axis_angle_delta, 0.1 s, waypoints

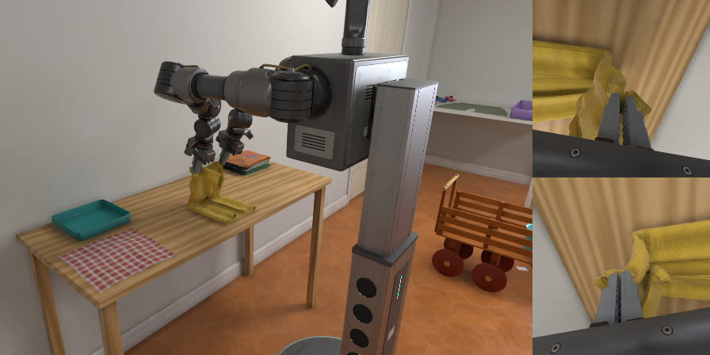R 630 -75 176, 42 7 -91, -91 -1 -42, 3. L 631 68 178, 42 -6 -90, 91 0 42, 6. Base. Camera -453 1001 692, 58 -73 -36, -78 -63 3

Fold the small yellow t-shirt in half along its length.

right position: -2.6 0.0 -0.9; rotation: -0.42 -0.91 0.03 0.7; gripper: 0.1
left position: -2.5 0.0 -0.9; rotation: 0.06 -1.00 0.00 4.5; gripper: 0.7
